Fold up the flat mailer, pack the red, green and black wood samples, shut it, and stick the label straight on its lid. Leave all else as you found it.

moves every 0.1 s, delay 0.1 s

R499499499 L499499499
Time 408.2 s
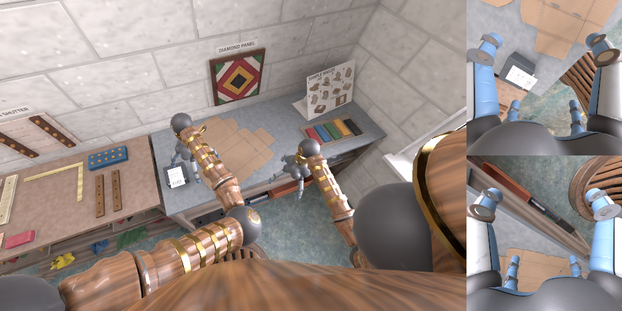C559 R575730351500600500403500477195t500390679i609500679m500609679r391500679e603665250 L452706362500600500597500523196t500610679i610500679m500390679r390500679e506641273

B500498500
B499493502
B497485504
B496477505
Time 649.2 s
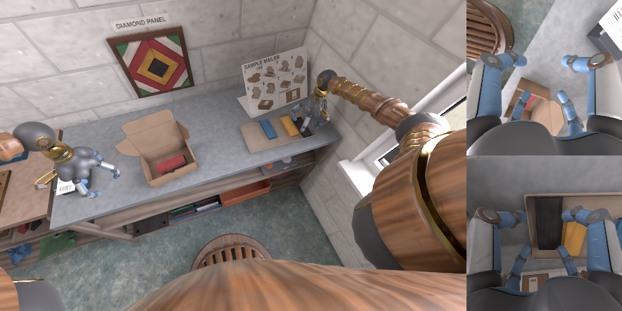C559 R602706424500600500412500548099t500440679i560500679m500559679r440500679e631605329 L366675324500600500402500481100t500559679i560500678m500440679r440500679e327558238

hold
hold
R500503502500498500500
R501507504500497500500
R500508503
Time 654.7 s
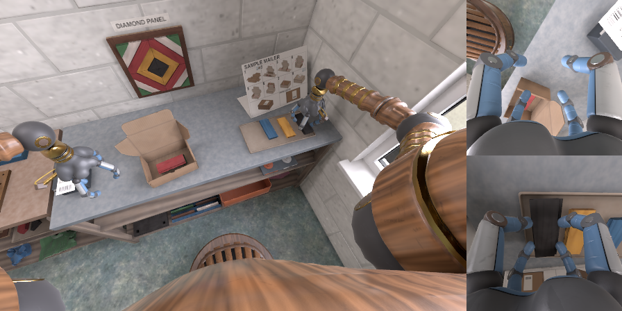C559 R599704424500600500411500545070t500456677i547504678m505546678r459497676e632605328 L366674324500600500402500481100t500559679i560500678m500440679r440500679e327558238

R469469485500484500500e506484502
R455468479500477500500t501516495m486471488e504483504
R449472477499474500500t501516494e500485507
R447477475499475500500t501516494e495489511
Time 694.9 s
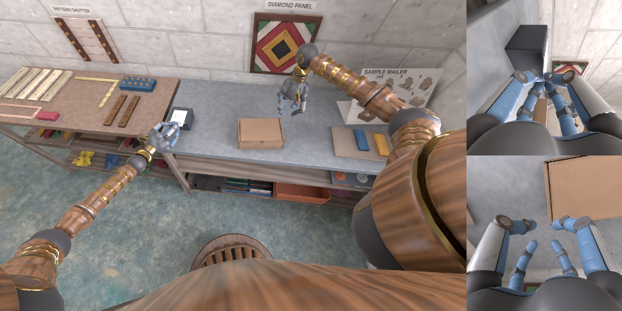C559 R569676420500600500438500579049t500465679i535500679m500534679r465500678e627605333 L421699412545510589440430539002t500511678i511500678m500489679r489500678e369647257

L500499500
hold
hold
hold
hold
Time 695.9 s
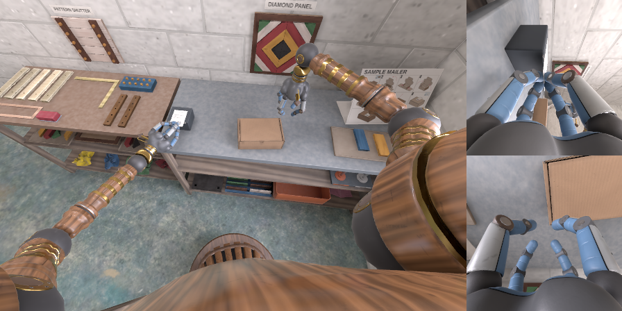C559 R569676420500600500438500579049t500465679i535500679m500534679r465500678e627605333 L421700412545510589440430539002t500511678i511500678m500489679r489500678e369647258

L500497500
L500494500
L501490500
L511486496
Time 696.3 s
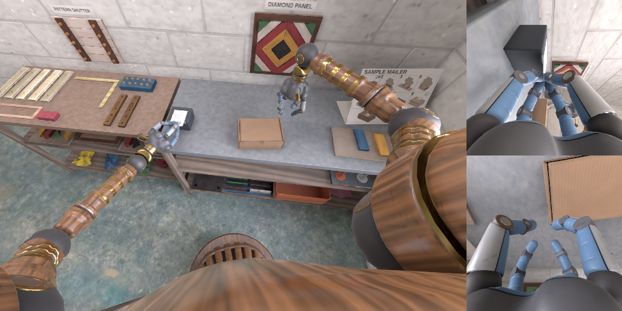C559 R569676420500600500438500579049t500465679i535500679m500534679r465500678e627605333 L421699412545510589440430539002t500511678i511500678m500489679r489500678e369646257

L523484492
L535482489499500500500
L541481488499499500500
L545483490498499500500
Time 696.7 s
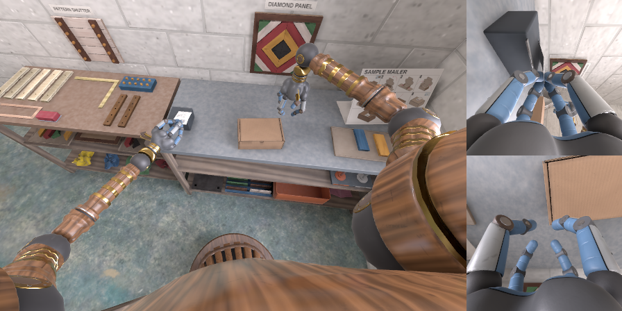C559 R569676420500600500438500579049t500465679i535500679m500534679r465500678e627605333 L430692410545511589440430539002t500511678i511500678m500490678r489500678e370648253

L547486492497498500500
L548487494497498501500
L548488494497498501500
L548489494497498500500e538521499
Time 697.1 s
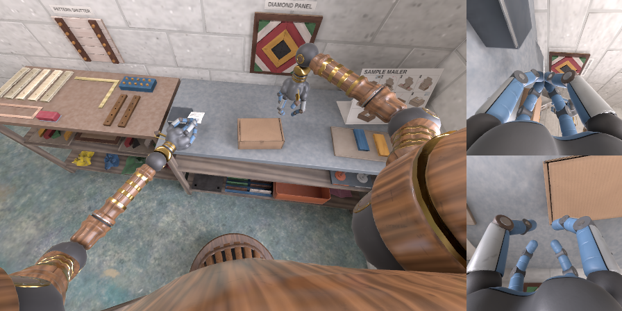C559 R569676420500600500438500579049t500465679i535500679m500534679r465500678e627605333 L450686407542515589440431540002t500511678i511500678m500490678r489500678e379656249

L548489495497498500500
L548489494496498500500
L548488494496497500500
L548489494497497500500
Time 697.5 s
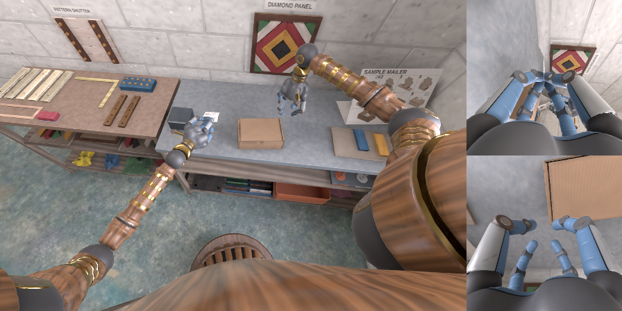C559 R569677420500600500438500579049t500465679i535500679m500534679r465500678e627605333 L472682405540521589439433542002t500511678i511500678m500490678r489500678e396665249

L547490495497498500500e549515502
L543492494497498500500e546512502
L538495493497498500500e539508502
L536497493498498500500e526503507
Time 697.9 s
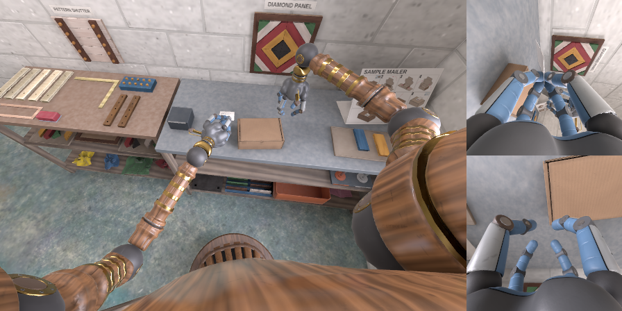C559 R569676420500600500438500579049t500465679i535500679m500534679r465500678e626605333 L492678403537526589438435544002t500511678i511500678m500490678r489500678e416671249

L537499492498498500500e513499515
R498499499 L538500491497498500500e505496522
R489498500 L539500491497498499500e501493529
R479497502 L541500491497498499500e498489536
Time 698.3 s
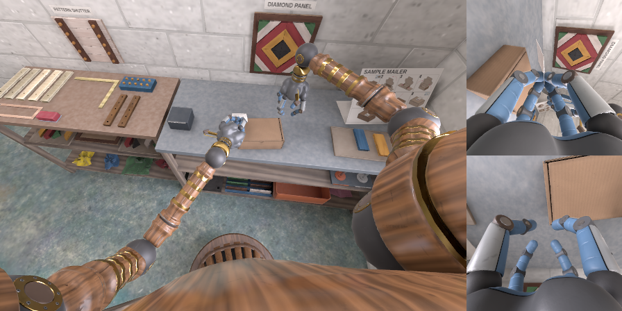C559 R569676420500600500438500579049t500465679i535500679m500534679r465500678e626605333 L509678401534530589436437545002t500511678i511500678m500490678r489500678e423672255

R466499503 L543503491497498500500e499486543
R453503504 L546506490497498500500e503482549
R448507502 L539509491e507485539
R451509500 L524512494501499500500e510494518
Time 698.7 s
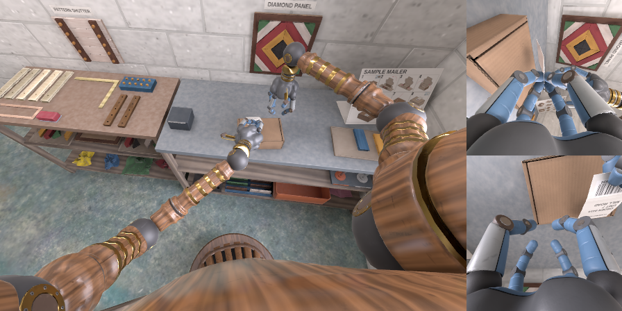C559 R554677422500600500438500579049t500465679i535500679m500534679r465500678e618605340 L528680397531534589434440546002t500511678i511500678m500490678r489500678e424666272

R462508498 L511513496502500500500e509500503
R474506498 L503513497502501500500
R486503498 L500509497502500500500i484501490m499517490r517501490
R494501498 L499504498501500500500
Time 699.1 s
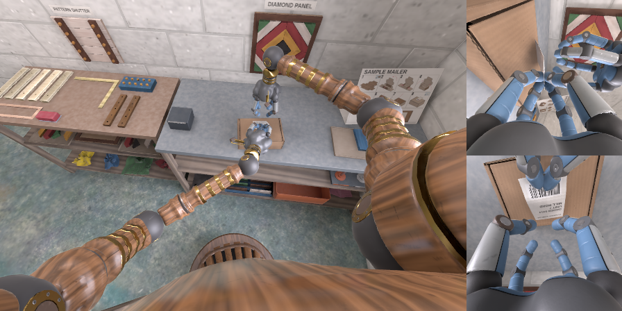C559 R538681422500600500438500579049t500465679i535500679m500534679r465500678e608607345 L536685396530532590434439544002t500511678i511500678m500490678r489500678e428665274

hold
hold
hold
hold
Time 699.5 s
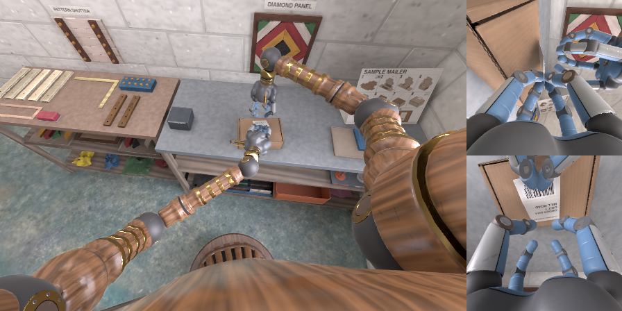C559 R536681422500600500438500579049t500465679i535500679m500534679r465500678e607608345 L536687396530531590434438544002t500511678i511500678m500490679r489500678e428666273

hold
R499498498 L499498498
hold
hold
R499500499
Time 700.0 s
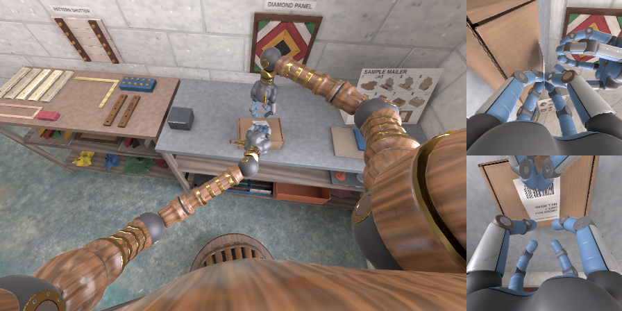C559 R536681422500600500438500579049t500465679i535500679m500534679r465500678e607608345 L536686396530531590434438544002t500511678i511500678m500490679r489500678e428666273

R499506499 L498500499497501500500
R499513498 L498501499494501500500
R499516497 L499501500493501500500
R499516496 L499502500493500499500
